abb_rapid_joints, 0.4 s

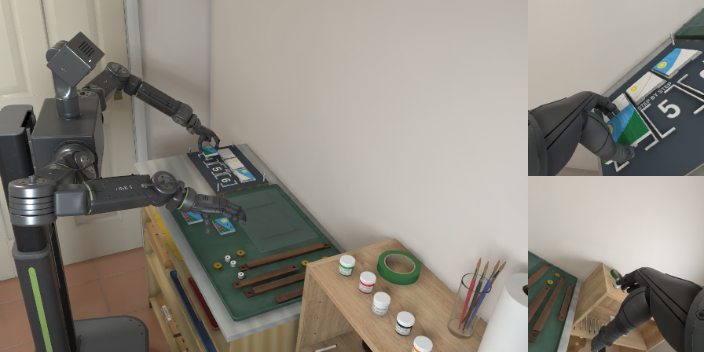R joints 32 114 -33 133 48 -34 70, 462 -389 1158, 42 -4 -91, 90 -8 42, 81, tips 13 -10 103, 18 89 104, 3 90 105, -11 90 102, -24 88 86. L joints 94 80 -123 95 51 -30 59, 511 474 904, 6 -4 -100, -96 -27 -5, 52, tips 13 -7 104, 20 -71 105, 6 -71 105, -9 -36 47, -18 -35 43. Torso joints 767. Base. Camera 296 -1507 2000, 19 83 -52, 98 -19 6
T_ROB_R: MoveAbsJ [31.8,114.0,-32.9,132.6,48.0,-34.2,69.7], vmax, fine, tool0;
T_ROB_R: g_MoveTo 80.6;
T_ROB_R: Set_thumb [12.5,-10.4,103.3];
T_ROB_R: Set_index [17.7,89.1,104.2];
T_ROB_R: Set_middle [3.3,89.7,105.3];
T_ROB_R: Set_ring [-10.5,90.0,102.2];
T_ROB_R: Set_little [-23.7,87.9,85.7];
T_ROB_L: MoveAbsJ [94.4,79.6,-123.2,95.2,51.4,-29.9,59.3], vmax, fine, tool0;
T_ROB_L: g_MoveTo 51.6;
T_ROB_L: Set_thumb [12.8,-6.6,104.4];
T_ROB_L: Set_index [20.2,-70.6,105.4];
T_ROB_L: Set_middle [5.6,-71.1,104.9];
T_ROB_L: Set_ring [-8.6,-35.6,46.6];
T_ROB_L: Set_little [-18.3,-35.3,42.7];
Set_torso [766.8];
Set_base [0.0,0.0,0.0];

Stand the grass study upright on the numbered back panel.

T_ROB_R: MoveAbsJ [31.9,114.1,-33.0,132.7,48.0,-34.2,69.8], vmax, fine, tool0;
T_ROB_R: Set_thumb [12.5,-10.3,103.3];
T_ROB_R: Set_index [17.8,89.0,104.3];
T_ROB_R: Set_middle [3.3,89.6,105.3];
T_ROB_R: Set_ring [-10.6,89.9,102.2];
T_ROB_R: Set_little [-23.7,87.8,85.8];
T_ROB_L: MoveAbsJ [90.7,78.1,-123.4,91.8,48.4,-25.9,62.4], vmax, fine, tool0;
T_ROB_L: g_MoveTo 36.7;
T_ROB_L: Set_thumb [13.5,-18.8,103.5];
T_ROB_L: Set_index [19.7,-63.6,105.1];
T_ROB_L: Set_middle [5.4,-66.0,104.3];
T_ROB_L: Set_ring [-8.7,-35.9,46.3];
T_ROB_L: Set_little [-18.0,-35.3,42.6];
Set_base [-0.1,-0.1,0.0];
